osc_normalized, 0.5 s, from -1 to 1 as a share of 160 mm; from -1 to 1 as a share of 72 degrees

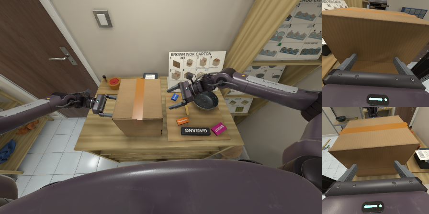R 492 -97 1018, 4 85 -53, 100 -5 0, 110. L 510 213 954, -6 -94 -34, -100 6 0, 110. Base. Head -6 56. Camera 127 -7 1490, 55 -6 -83, -10 -99 0

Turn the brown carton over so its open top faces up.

[0.012, 0.198, -0.376, 0.148, -0.013, -0.003, -1.00, -0.001, -0.051, 0.001, -0.003, 0.005, 0.001, -1.00, 0.000, 0.000, 0.000, 0.000, 0.000]
